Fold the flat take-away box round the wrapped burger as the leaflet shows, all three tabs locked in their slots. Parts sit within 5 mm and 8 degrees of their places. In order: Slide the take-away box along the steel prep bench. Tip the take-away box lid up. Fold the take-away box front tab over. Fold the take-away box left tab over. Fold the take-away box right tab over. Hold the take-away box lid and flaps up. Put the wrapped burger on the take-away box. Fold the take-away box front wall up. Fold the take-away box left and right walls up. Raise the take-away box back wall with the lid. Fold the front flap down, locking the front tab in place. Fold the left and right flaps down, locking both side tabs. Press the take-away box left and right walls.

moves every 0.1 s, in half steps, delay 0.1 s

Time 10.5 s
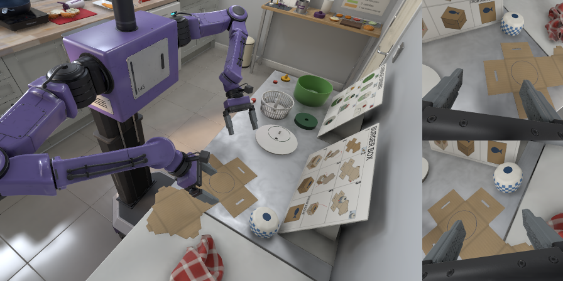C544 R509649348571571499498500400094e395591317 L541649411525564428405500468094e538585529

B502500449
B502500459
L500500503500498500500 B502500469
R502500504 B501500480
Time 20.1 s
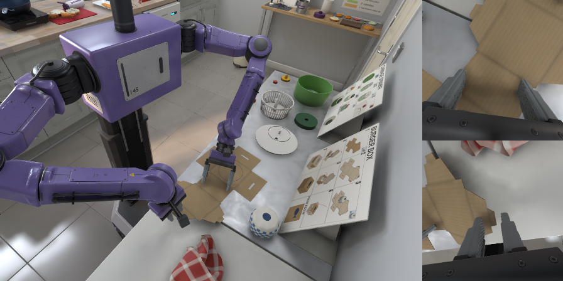C544 R483673338515597518437523426029e396595318 L517682374481574435404500528085e553593474

hold
R502502499
hold
R502504499
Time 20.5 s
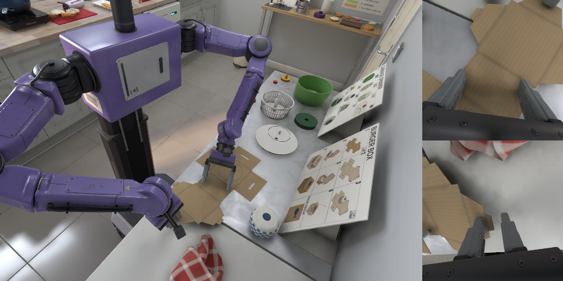C544 R483676337517597520437526427029e395595318 L517682374481574435404500528085e553594474

R503522501
R503540505
R503542505
R503532505e508520502
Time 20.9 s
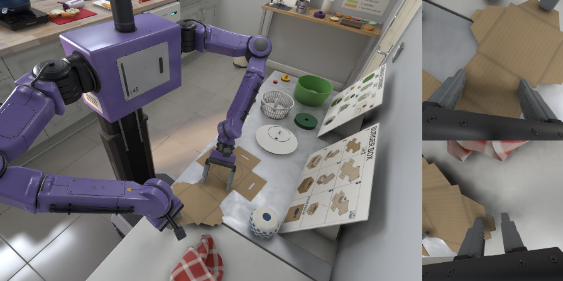C544 R483680338517597519437526427029e397597318 L517682374481574435404500528085e553593474

R506516506
R507508507498500501500
R510504508489500509500
R507506507480500517500
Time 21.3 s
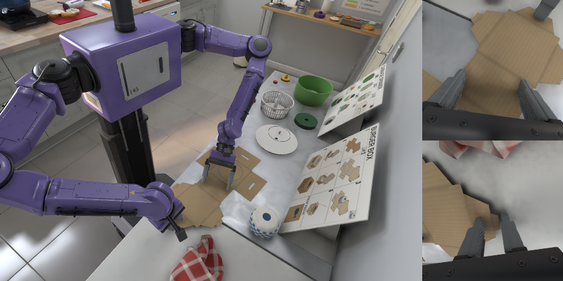C544 R484683339516597519437525426030e399599318 L517682374481574435404500528085e553593474

R509506506473500524500
R507506507471500525500
R507502507475500521500
R508500509480500517500
